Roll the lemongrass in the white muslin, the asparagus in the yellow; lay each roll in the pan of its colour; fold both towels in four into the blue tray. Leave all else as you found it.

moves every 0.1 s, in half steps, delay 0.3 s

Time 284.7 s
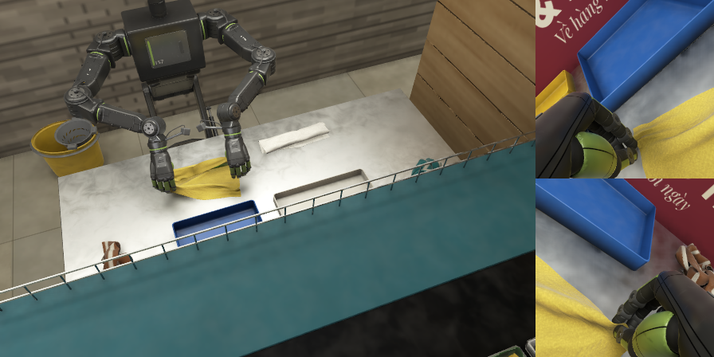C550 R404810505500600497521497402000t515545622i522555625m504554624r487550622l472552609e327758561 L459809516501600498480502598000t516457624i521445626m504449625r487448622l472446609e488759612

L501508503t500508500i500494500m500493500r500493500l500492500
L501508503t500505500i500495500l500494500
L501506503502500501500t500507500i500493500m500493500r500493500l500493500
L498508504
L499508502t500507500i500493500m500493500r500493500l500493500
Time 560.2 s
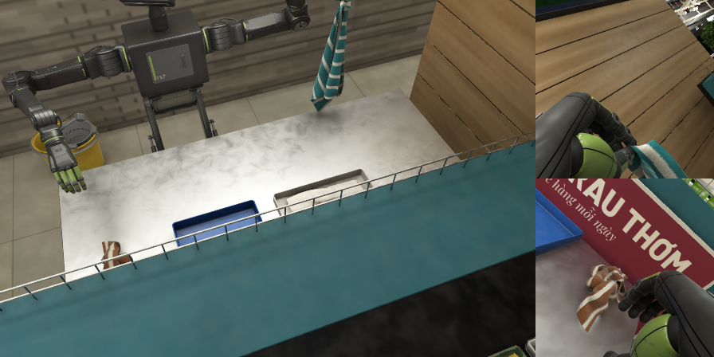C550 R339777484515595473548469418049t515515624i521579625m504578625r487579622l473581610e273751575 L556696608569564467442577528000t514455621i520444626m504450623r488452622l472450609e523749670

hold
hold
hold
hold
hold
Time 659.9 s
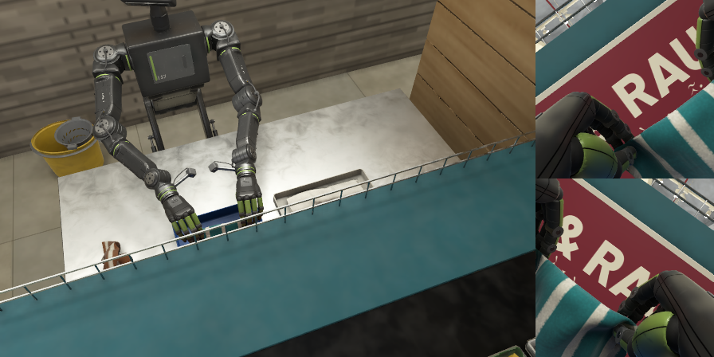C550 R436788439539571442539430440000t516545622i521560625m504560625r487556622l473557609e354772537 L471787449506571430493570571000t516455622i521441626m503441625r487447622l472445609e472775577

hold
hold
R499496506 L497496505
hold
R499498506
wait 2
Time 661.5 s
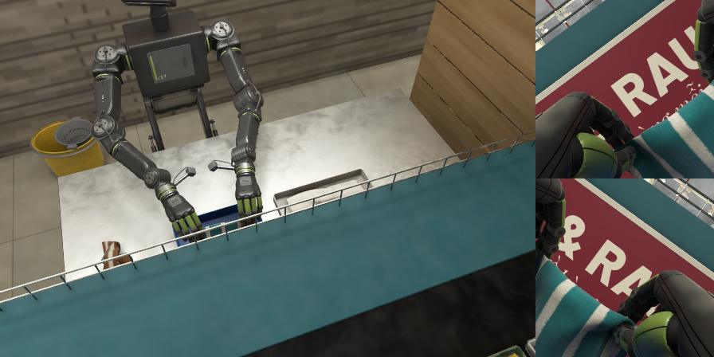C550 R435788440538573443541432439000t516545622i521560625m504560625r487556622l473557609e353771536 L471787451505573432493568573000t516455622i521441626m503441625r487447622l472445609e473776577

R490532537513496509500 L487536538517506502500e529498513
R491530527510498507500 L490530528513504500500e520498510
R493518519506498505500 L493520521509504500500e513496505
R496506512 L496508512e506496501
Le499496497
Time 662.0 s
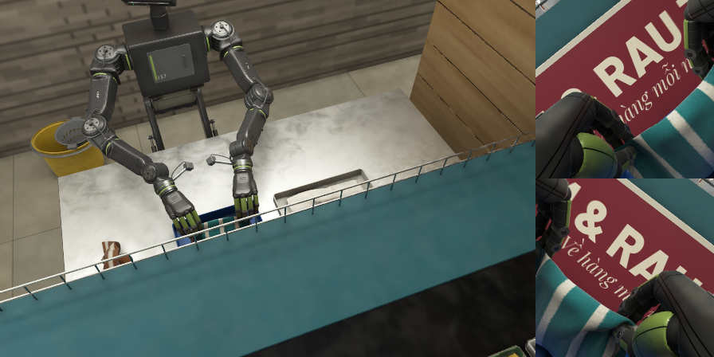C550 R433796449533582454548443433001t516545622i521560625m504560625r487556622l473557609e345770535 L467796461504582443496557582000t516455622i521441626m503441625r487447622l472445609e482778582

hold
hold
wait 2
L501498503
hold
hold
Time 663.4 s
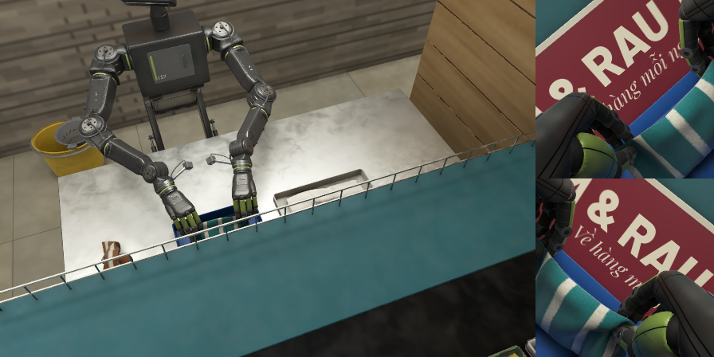C550 R431800452529587460551450430001t516545622i521560625m504560625r487556622l473557609e343769535 L466800464502587450496550587000t516455622i521441626m503441625r487447622l472445609e485777583

R492528523521496516500 L492528520527504500500
R496524516519496515500 L492524516524504501500
R498516512514496512500 L494518512518504500500e487480486
R498512512509496509500 L499510511512502499500e492480489
R498504508506498505500 L499502506507502499500
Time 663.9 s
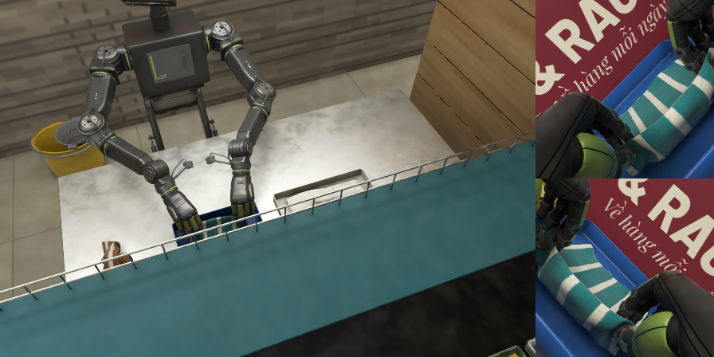C550 R429809460518596478559471425001t516544622i521560625m504560625r487556622l473557609e343766535 L463810471500596471500529596000t516455622i521441626m503441625r487447622l472445609e485775583

hold
L498498504
hold
hold
hold
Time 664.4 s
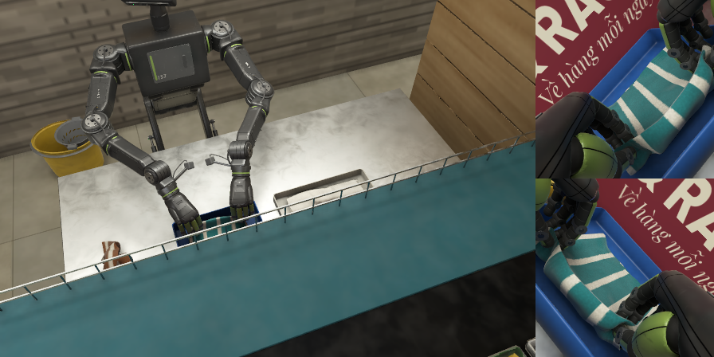C550 R428812461513598485562480424001t516544622i521560625m504560625r487556622l473557609e347765535 L463812472499598479502521598000t516455622i521441626m503442625r487447622l472445609e483772581

R501498503
hold
R499498502
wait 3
Rt502519491i499486495m500493498r500500499l499501500 Lt502480490i500516494m501507497r500499500l500499500
Rt500505497i499494498m500498499r500505500l499505501 Lt501494497i500507497m501501499r500493500l500494500
Rt499489502i500503500m500505500r500508500l500508500 Lt499511501i500496499m501494500r500492499l500489500
Rt499483502i500507500m500507500r501509500l500507500 Lt498517502i499492500m500492500r500489500l500491500
Rt499482503i500508501m500507501r500507500l500507500 Lt499519502i500491500m500493500r500491500l500492500
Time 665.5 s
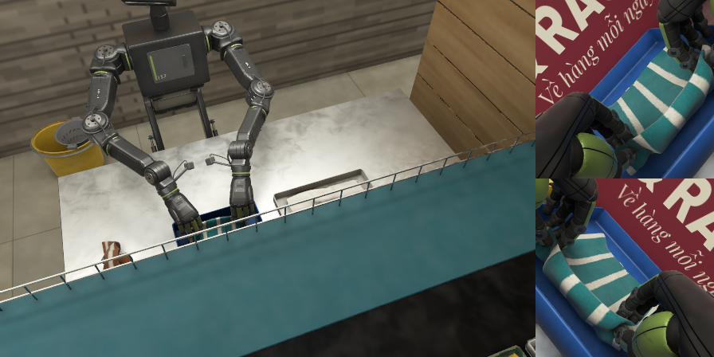C550 R428812461513598485562480424001t516544622i521560625m504560625r487555622l473557609e347765535 L463812473500598479502521598000t516455622i521441626m503441625r487447622l472445609e483772581

Rt499491501m500503500l500505500 Lt500510501i500495500
Ri500501500r500502500 Lt500503501i500499500m500499500
hold
Lt500499500
Lt500499500
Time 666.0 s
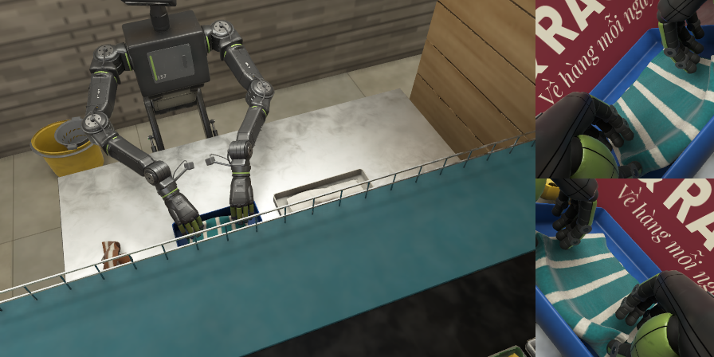C550 R428812461513598485562480424026t515526625i521567626m504567625r487567622l472568609e347765535 L463812473500598479502521598026t515474624i521433625m504433625r487433621l472432609e483772581

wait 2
R497492510 L497492510502500501500
R495486518501500503500l500501500 L496486516504500500500l500499500
R492472523 L495472522
R489460526503500504500t500499500i500502500m500501500r500502500l500502500e483488498 L492460528503498499500t500502500i500498500m500498500r500498500l500497500
R482450527 L494448533
R470446523502504501500t500496500i500504500m500504500r500504500l500503500 L496440538500498500500t500504500i500497500m500497500r500496500l500497500
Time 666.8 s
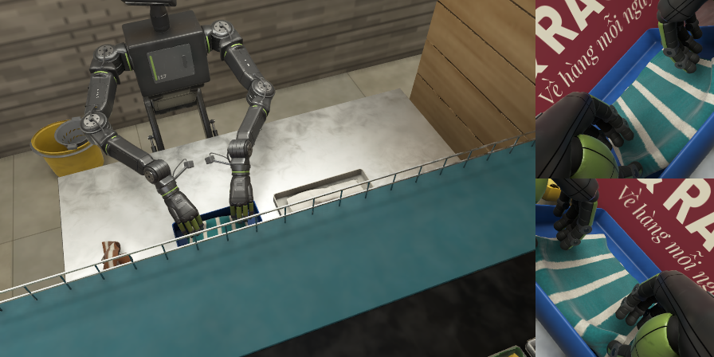C550 R428811463512598485563481424026t515526624i521567625m504567625r488567622l473570609e344763534 L462810474499598481502519598026t515473624i521433625m504433625r487433621l472431609e485771582

R447448511502510501500 L501446537497496501500
R428456501502514501500t501495500i500504500m500504500r500504500l500504500 L505460534497494501500t500504500i500496500m500496500r500496500l500496500
R415462494504516502500 L507464533499492502500
R412466490504516502500t500497500i500503500m500503500r500503500l500504500 L508464536499492502500t500504500i500496500m500496500r500497500l500496500
R412474488504516502500t500498500 L513466540499492502500
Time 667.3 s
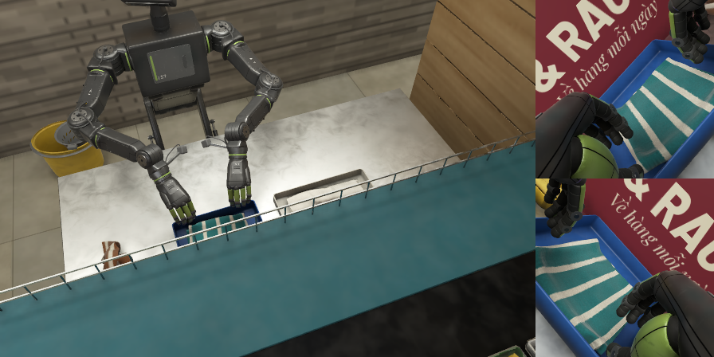C550 R421799468510598486560483422032t514523624i521570625m504570625r488571622l473573609e336759534 L462799482500598481500519598032t515477625i521430625m504430625r487429621l472427609e492767585

R411482485504516505500t500498500i500502500m500503500r500502500l500502500 L518468548499492502500t500503500i500497500m500497500r500497500l500497500
R413496482504516505500i500502500 L522472552500494504500
R413508477505516503500t500498500r500502500l500501500 L525476556501494507500t500503500i500498500m500498500r500497500l500498500
R413518473507514504500 L529482560502492510500
R416522472507514504500i500501500m500501500l500501500 L532482564502492510500t500503500i500498500m500498500r500498500l501498500
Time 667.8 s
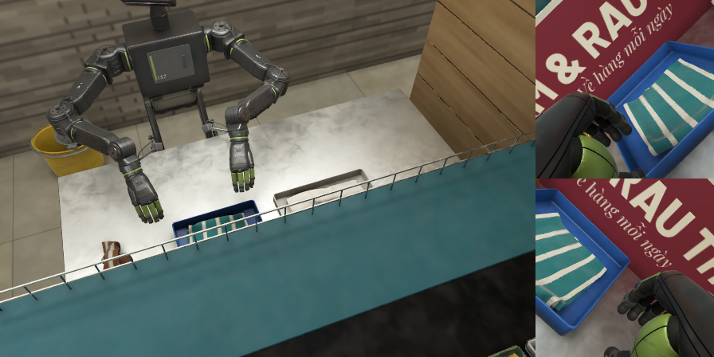C550 R395792464506599488547487413041t515519624i521575625m504575625r488575622l473578609e318755538 L465789493500598479492521598043t515482625i521424625m504424625r487424621l472422609e503765593

R417524473505514503500 L535484568502492510500
R417524473505512503500t500499500r500501500l500501500 L534484569501492512500i500498500m500498500r500498500l500498500
R423522475505512503500 L531484566501492512500i500498500
R431520477505510503500 L529484558500492509500t500501500m500498500l500499500
R446516483504508502500 L522488545501494507500m500499500l500499500
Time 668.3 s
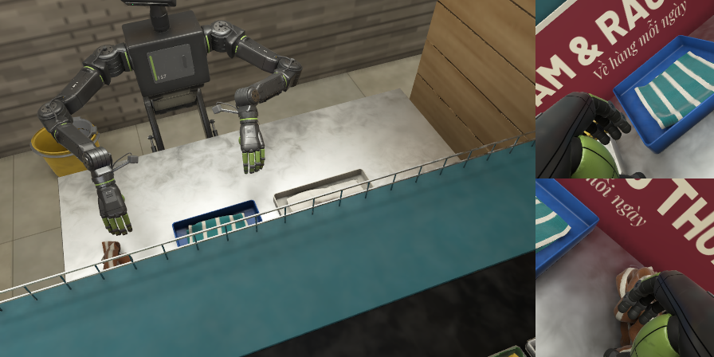C550 R373797457503600493536492407044t515517624i521576625m504577625r487577622l473579609e312756540 L472785508494598479484519597049t515485625i521422625m504422625r487421621l473419609e512765604

R459512488502506501500 L516492533502496505500
R479504493502504501500 L510494519
R494500499
hold
L499498502
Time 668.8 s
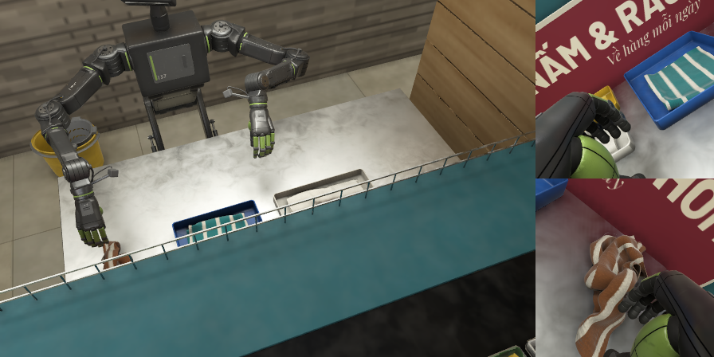C550 R356802452501600497528497404045t515517624i521577625m504577625r487578622l473579609e309758542 L479782522487597479476518596051t514486625i521420625m504420625r487420621l472417609e519764617

R503496504t500502500i500499500r500499500l500499500 L497498501t501499500r500501500l500501500
R515492506498498499500t500501500m500499500 L494502490499502497500i500501500m500501500
R533488510496494498500m500501500r500497500l500497500 L490506477497504496500t500497500i500504500m500504500r500503500l500504500
R551484515494490499500t500507499i500497500m500498500 L484510462497506494500t500492499m500502500
R563480517492488498500t500504500i500496500m500496500r500496500l500496500 L478514452497508492500t500496500i500504500m500504500r500504500l500504500
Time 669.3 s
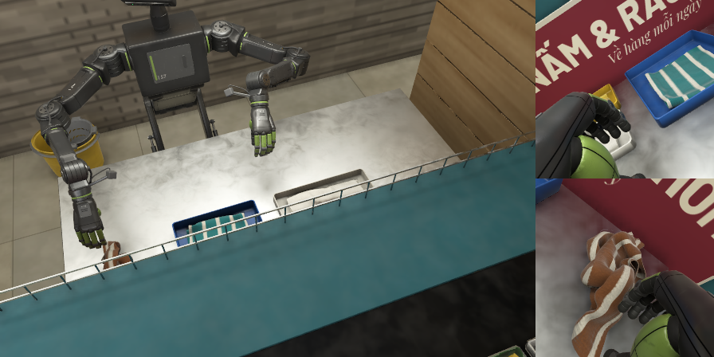C550 R356803451500600498527498404045t515517624i521576625m504577625r487578622l473579609e310758541 L479782522487597479476517596051t515486625i521420625m504420625r487420621l472417609e519764618

R574478518491486495500t500503500 L472516445496510491500t500497500i500502500m500501500r500504500l500504500
R579478521491484495500t500502500m500499500r500495500l500496500 L471518440494510490500t501490498i500506499m500504499r500506500l500505500
R583476523491484495500t501513498i500493499m500498500 L470518437494512490500t500496500i500505500m500505500l500505500
R585474524489484494500t500503500i500495500m500496500r500495500l500496500 L470520437495512488500t500498500r500505500l500505500
R586478522489484494500t500501500i500496500m500496500l500497500 L473520439494510490500t499499501i500503501m500504501r500504500l500504500
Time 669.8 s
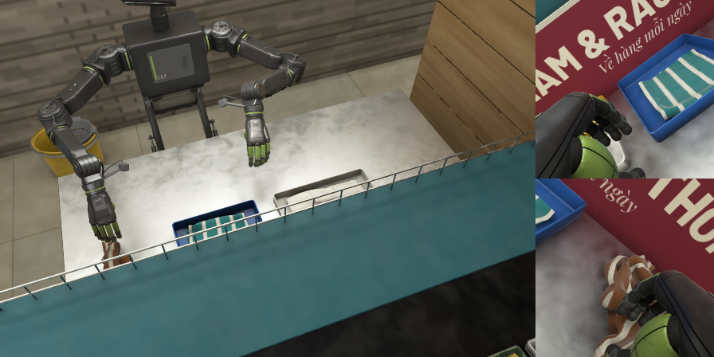C550 R370799454503600492536492407036t515522624i521572625m504573625r488573622l473574609e312758540 L474785511492597478484520596041t515480624i521425625m504424625r487425621l472423609e514766608

R584482521491484495500t499500501i500497500m500496500r500496500l500495500 L473520439495508493500i500504500m500504500r500505500l500505500
R586488518493484496500m500496500 L478522439495508493500t500497500i500505500m500505500r500504500
R586496513493486496500i500497500m500496500r500497500l500497500 L480526440497508494500t500496500i500506500m500505500r500504500l500504500
R586510509494488495500t500502500m500496500 L485528442497506496500t500496500i500504500m500505500r500503500
R585518506494490495500t501506499i500498500m500499500r500497500l500498500 L488526446496504498500t500496500i500503500m500505500r500503500l500503500
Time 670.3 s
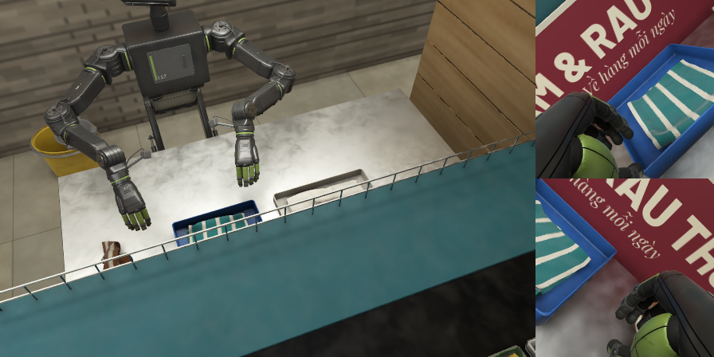C550 R393794459509598484549482415025t515528624i521566625m504569625r488566622l473569609e319757538 L467791493498597474495525597028t515474624i521432626m504430625r487432621l472431609e504767595

R584522503493492496500t500503500i500498500m500497500 L492522455t500496499i500503499m500501499
R583526501495492497500t501506498i500497499m500498499r500498500l500498500 L494520463498502499500t501488497i500508498m500503499r500502500
R574532500496492495500t500500501i500498500m500497500 L495526466t500497500i500502500m500501500
R561536500496494495500t500506498i500497499 L495536466500502500500t501491497i500504498m500504499
R536542501t501516495i500492498m500496499 L496544478t499505502i500497501m500499501
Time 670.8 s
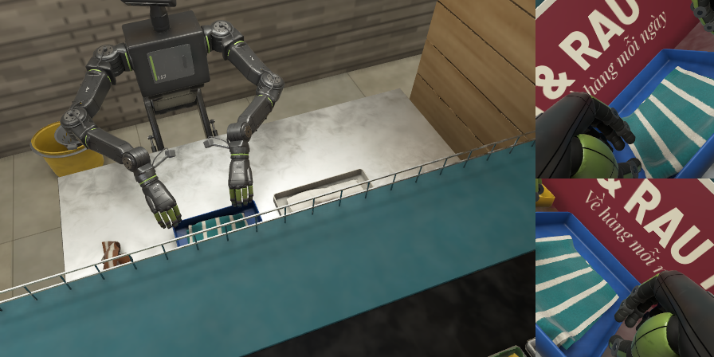C550 R418798460515597480557475422015t515533624i521562625m504563625r488562622l473565609e337761534 L463799476500596473501527596014t515467624i521439625m504437625r487438621l472436609e490768584

R514548503t500503499i500499500m500499500 L497546492m500500501
R503546504t501506498i500497499m500498499 L500542500
R501540503t499489504i500504502m500501501 L501534503
R501532503t499490503 L501528503
R501524503 L501520503
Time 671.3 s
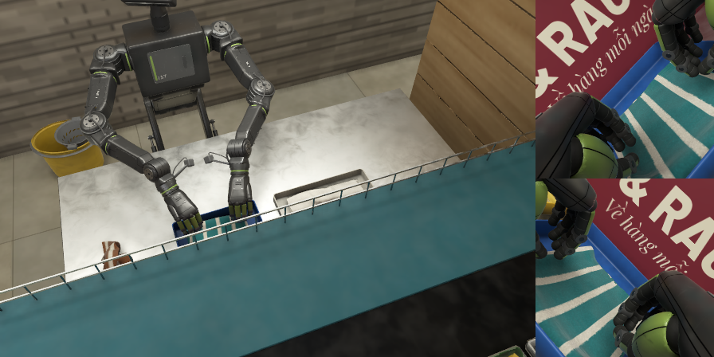C550 R430808459517596478560472425000t516544621i521556624m504559624r488561622l473564609e346766535 L462809470499596473502527596010t515465624i521441625m504439625r487439621l472436609e484771581

R499512502 L499510502
hold
hold
R500496504 L500496504
R501498503
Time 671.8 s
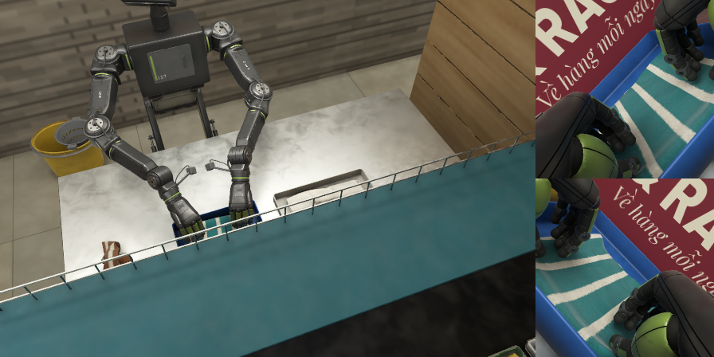C550 R430816459517596478560472425012t515533624i521560626m504560625r488561622l473564609e347770535 L462816470500596473502527596013t515467625i521440625m504439625r487439621l472436609e482774581

R502502496503502504500 L504502497502500501500
R505506491506504505500 L505508491506500501500
R504504493
R502500501502502501500 L500500500
hold
hold
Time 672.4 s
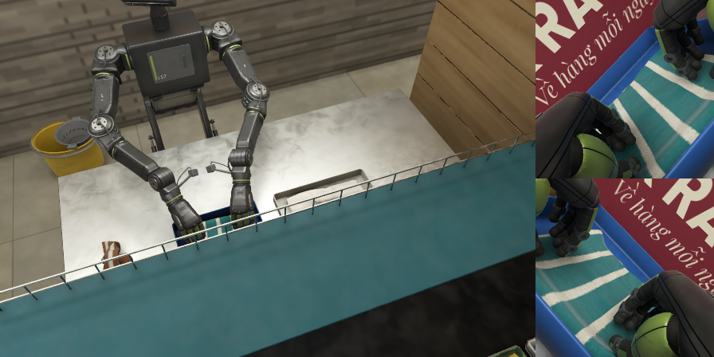C550 R431817458515597481559476423012t515533624i521560626m504560625r488561622l473564609e350769536 L463818468499597475502525597013t515467625i521440625m504439625r487439621l472436609e480774579

R499500502
hold
Lt501500500
hold
Rt500499501
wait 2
Rt501498501
Lt500501499
hold
Rt500498500
Lt500501500
Rt500497500 Lt500499500i500501500m500501500r500506500l501507500
Lt501494499i500504499m500503499
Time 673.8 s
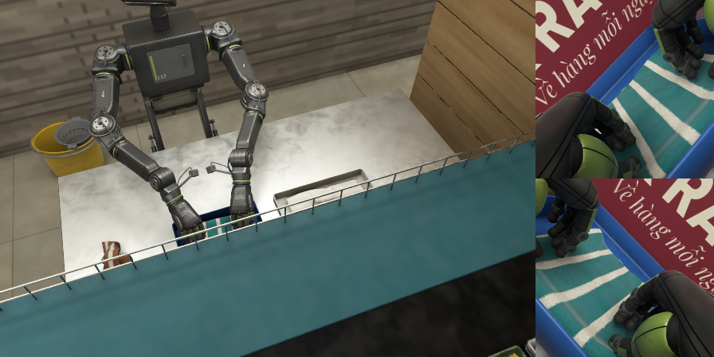C550 R430817458515597481559476423012t515534625i521560626m504560625r488561622l473564609e352769536 L463818468499597476502524597013t515467623i521440625m504439625r487439621l472436609e479773579

R500500500498500499500 L502498501t501489497i500506498m500504498
R501498498496502498500 L501498498497500501500i500505498r500502500
R503500495496502498500 L501496494496500500500t500497500m500501500l500501500
R502500492495502497500t500499500 L504498493494498499500t499509503i500494502m500496502r500494500l500494500
R499498502500500500500 L500498504500500500500
R498498508
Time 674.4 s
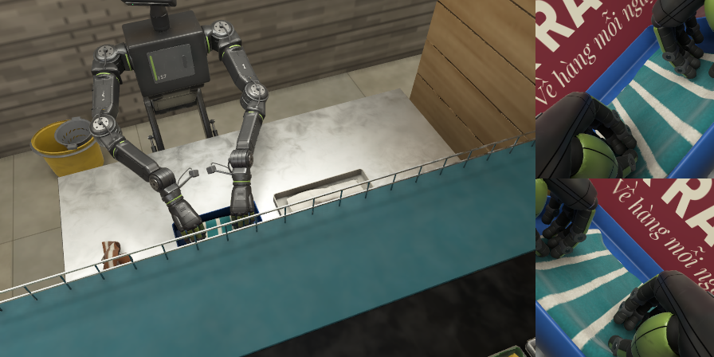C550 R431817457515597480558475423014t515532625i521560626m504560625r488561622l473564609e352769536 L463818468499597475502525597000t516458621i521445624m504443624r487445621l473443609e478773578

Rt500499500 Lm500499500
Lt500503501
Rt500499500
Rt500500501
R499498502 L499498502
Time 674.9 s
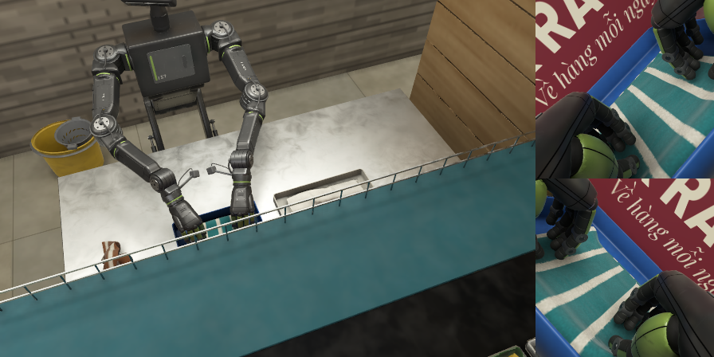C550 R431817456515597479558474423013t515532624i521560626m504560625r488561622l473564609e352769536 L463818467499597474502526597012t515466624i521439626m504439625r487439621l473437609e478773578

R500498500498500499500 L500498500498500499500t500503501
R502498496496500498500 L502498496496500500500
R503500495495502497500t499500500 L503500495495498502500
R504500493496502495500 L504500493493498501500t500501500
R502498492496502495500t500500499 L504500493494498499500
R503498490496502495500t500500499 L502498492494500499500
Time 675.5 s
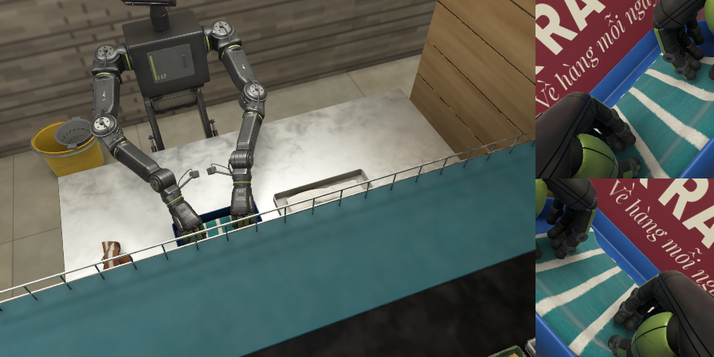C550 R431817455516596478557473423013t515533625i521560626m504560625r488561622l473564609e353769536 L464818466499596472502528596014t515468625i521439626m504439625r487439621l473437609e477773578

R504498493495500497500 L502498492494500499500
R503498495495500497500 L503498495494498499500t500500499
R502498496495500497500 L503496499496498500500
hold
R499496502 L501496503t500500501
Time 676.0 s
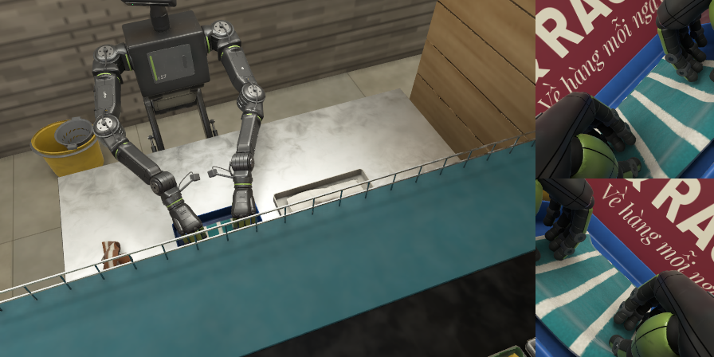C550 R432817452519595474556468424012t515533624i521560626m504560625r488561622l473564609e354770536 L465817463500594467501533594014t515468625i521439626m504439625r487439621l473437609e475773577

Rt500499501 Lt500499501
hold
hold
hold
R498496504500502500500i500501500m500501500 L497496505l500499500
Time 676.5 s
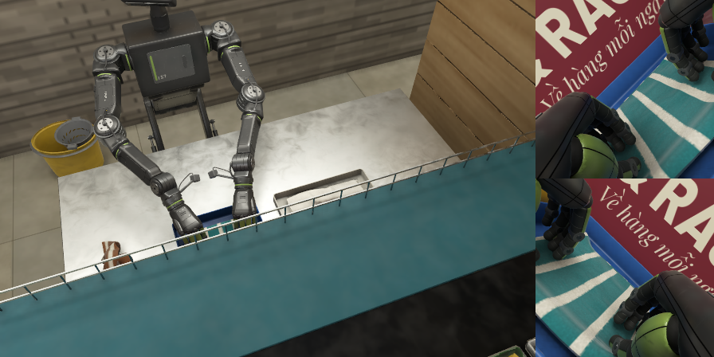C550 R433817452520594472555466424013t515533624i521560626m504560625r488561622l473564609e355771536 L465817462500594466500534594013t515467625i521439626m504439625r487439621l473437609e475774577

R499488506t500498500i500502500r500501500l500501500 L499480511t500501500i500499500m500499500r500498500l500498500
R500476509502502501500t500496500i500504500m500504500r500504500l500503500 L502464514503498499500t500503500i500497500m500497500r500496500l500496500
R501464512504502502500 L503450520i500497500m500497500r500497500l500497500
R501458512504502502500t500496500i500505500m500505500r500505500l499504500 L500448522504498502500t500504500i500496500m500497500r500497500l500497500
R501462512504504502500t500496500i500504500m500504500r500504500l499504500 L503456524504498500500i500498500m500498500
R502470510504504502500t500496500i500504500m500504500r500504500l500505500 L502466522503498499500i500498500m500498500r500498500l500498500
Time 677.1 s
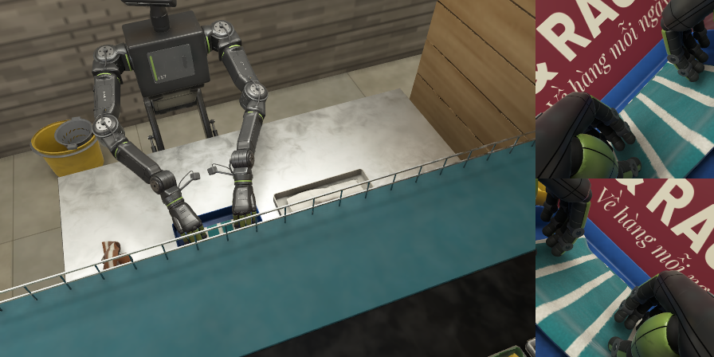C550 R433814452519594473554467423018t515530625i521563626m504563625r488564622l473566609e354770536 L465813464500594467500533594017t515469625i521438625m504437625r487436621l473434609e478772578

R504478509504504502500t500495500i500505500m500505500r500505500l500505500 L503476520502498501500
R504482509502504501500l500504500 L504480522502496501500t500504500i500496500m500496500r500497500l500497500
R503486508501504503500t500496500i500504500m500504500r500504500l500504500 L507472538504496500500r500497500l500497500
R502490505t500496500i500504500m500504500r500504500l500504500 L512462556504494500500t500504500i500496500m500496500r500496500l500496500
R503492506500502500500t500496500m500504500 L516454565504492500500t500504500i500497500m500496500r500496500l500496500
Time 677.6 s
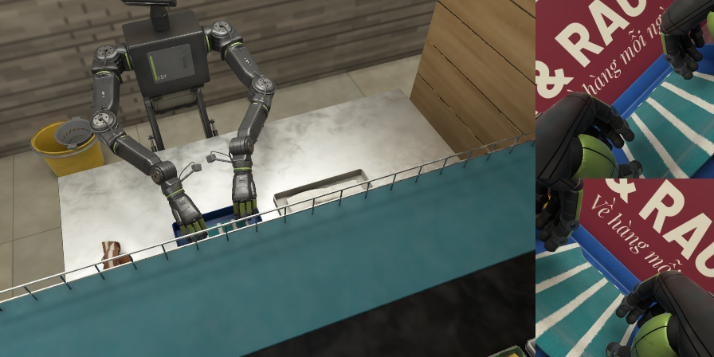C550 R433806454517595475552470420032t515524625i521570626m504570625r487571622l472573609e354765535 L466803469501595469498531595023t515472625i521434625m504434625r487433621l473431609e485769581

R503492508t500496500i500504500m500504500r500504500l500504500 L516456565506492501500t500504500i500496500m500496500r500496500l500496500
R503490508502504501500t500495500i500505500m500504500r500504500l500505500 L513462561505494503500t500504500m500497500r500497500l500497500
R502488505t501495500m500504500r500504500 L512468556505494503500t500504500i500496500m500497500r500497500l500497500
R505488507502504501500t501494500i500505500m500505500r500506500l500505500 L512472554505496503500
R504490509504506500500i500504500m500504500 L513476557504496505500t500503500i500497500m500497500r500497500l500497500
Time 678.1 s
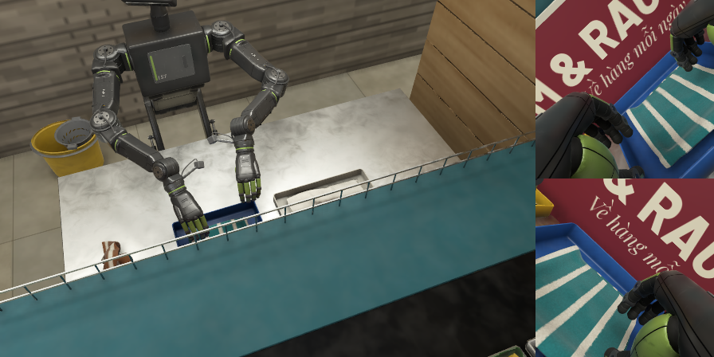C550 R434804455515596475550471419043t514518625i521576626m504576625r487577622l472579609e354763535 L470794484502596473492527596036t515479625i521428626m504427625r487427622l473425609e497765589

R506490510t500494500i500506500m500506500r500506500l501503500 L514480559502496505500e532506537
R504488509502504501500l500504500 L513482561503496506500t500502500i500498500m500498500r500498500l500498500
R505490512502506501500t500493500i500507500m500507500r500506500l500504500 L515484562503496506500
R505492512504506500500r500505500l500503499 L514484564503496508500t500502500m500498500r500498500l500498500
R506492510504506500500t500493500i500507500m500507500r500507500l500506498 L516486565503496508500i500499500m500499500
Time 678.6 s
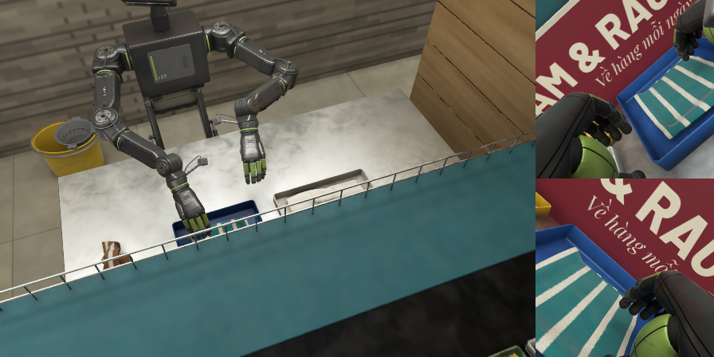C550 R436802457513597478547474415061t515509625i521585626m504585625r487586622l473587610e356761535 L474787500499597476486523596045t515483625i521423626m504423626r487423622l472421610e509764601

R506490510503506499500t500494500i500506500m500506500r500506500l500507497 L515486566503496508500i500498500m500498500r500498500l500498500
R505492512503504499500t500493500i500506500m500506500r500506500 L515486566503496508500
R505492512504504500500t500493500i500506500m500506500r500506499l499507497 L514486564503496508500t501502500r500499500l500499500
R504492509504504500500m500505500r500505499 L514486559503498508500
R504492509503504499500t500496500i500504500m500505500r500505500l499507497 L512490554503498508500i500499500m500499500r500499500l500499500
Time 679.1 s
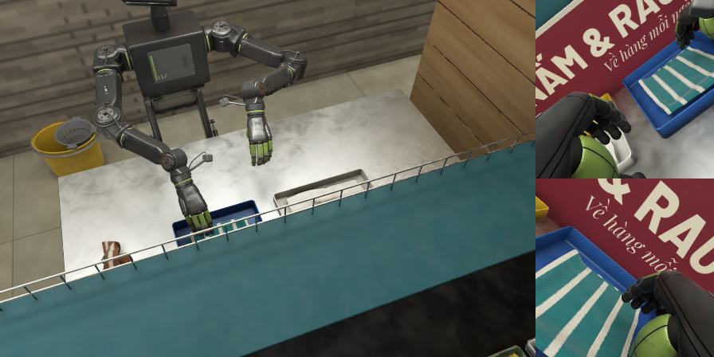C550 R438800459512597480542476413079t515500625i521594626m504594625r487594622l473593608e358760535 L478784516493597478481521596049t514485625i521421626m504421626r487421621l472419610e516764611

R503494508502504501500m500503500r500503500 L509492543502498505500
R501494507 L504492531501498503500
L501494519
L499496506502500501500
hold
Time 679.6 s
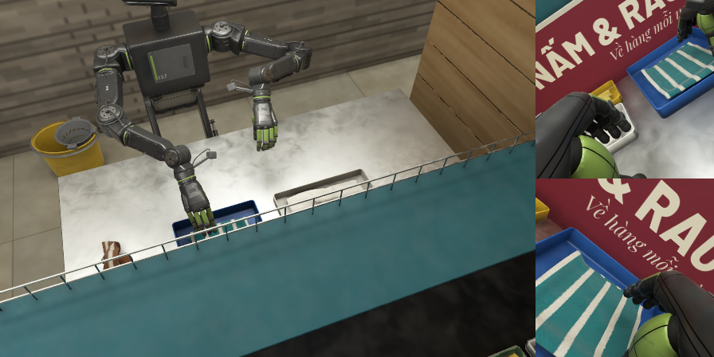C550 R440799461511598482539479410094t515493624i521602626m504601625r487602622l472601604e361759536 L482782530488597478477518596052t515486625i521420626m504420626r487420621l472417610e522762625

hold
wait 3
R495498502 L496498500
hold
hold
hold
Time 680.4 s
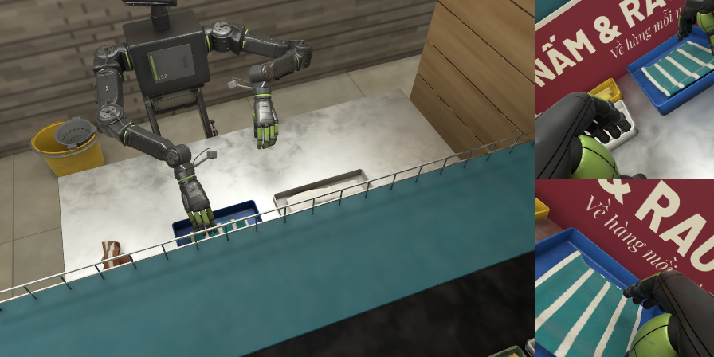C550 R440799461511598482539479410094t515492624i521601626m504601625r487602621l472601604e361759536 L482782531487597479477517596052t515486625i521420626m504420626r487419621l472417610e523762627

hold
R495496502501502498500
R493496501 B500500502
R489498499 L496496503 B500500503
R488498501 B500500504
R485498499500502500500 B500500505
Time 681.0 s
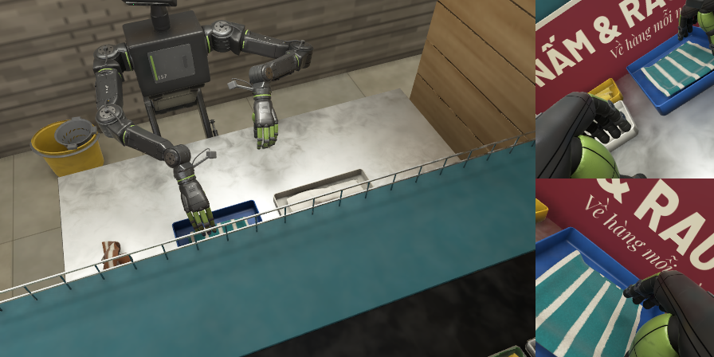C550 R439799461512598483538479410094t515492624i521601626m504601625r487602621l472601604e360759536 L482782531487597479477517596052t515486625i521420626m504420626r487419621l472417610e523762626

R481498497 B500500506
R479498498500504500500 B500500507
R475498496500504500500 L497498501 B500500508
R473496495500504500500 B500500510
R471496496500504500500 B500500511
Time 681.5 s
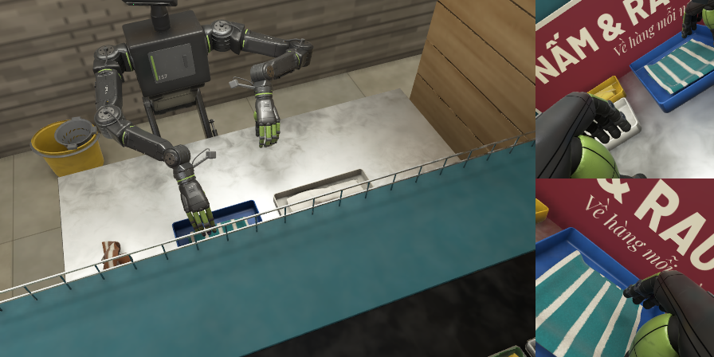C550 R439799461512598483539479410094t515492624i521601626m504601625r487602621l472601604e359759535 L484781533488597479475517595052t515486625i521420626m504420626r487419621l472417610e523762629

R469498495498504499500 B500500511
R467498494500506500500 B500500512
R463498492500506500500 B500500513
R461496493500506500500 B500500515
R457498491500506500500 B500500516
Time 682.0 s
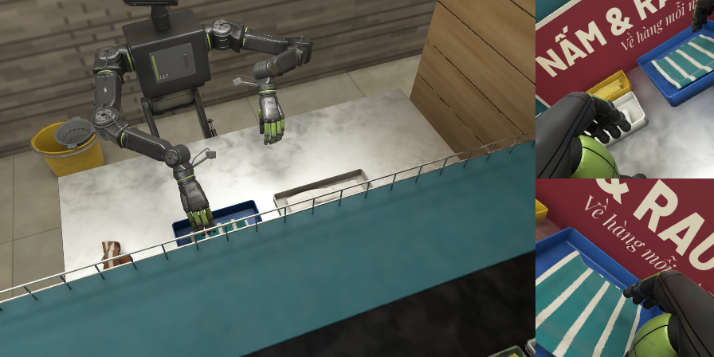C550 R439799461512598482538479410094t515492624i521601626m504601625r487602621l472601604e358759532 L488782536488597478471517594052t515486625i521420626m504420626r487419621l472417610e523762634

R457498491500506500500 B500500516
R455498492500506500500 B500500517
R453498491500508500500 B500500518
R451498490500508500500 B500500519
R449498489500508500500 B500500519
